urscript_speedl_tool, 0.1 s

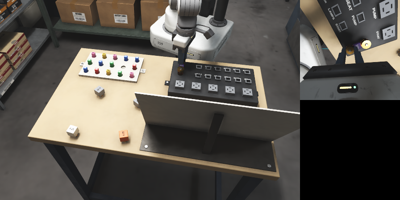R 118 594 720, 0 100 0, -47 0 -88, 24. Base. Camera 679, -1 76 65, 100 2 0

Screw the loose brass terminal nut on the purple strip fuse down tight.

speedl(in_tool([0.000, 0.000, 0.000, 0.00, 0.00, 0.00]), a=5)
rq_move(254)
set_base([0.000, 0.000, 0.00])
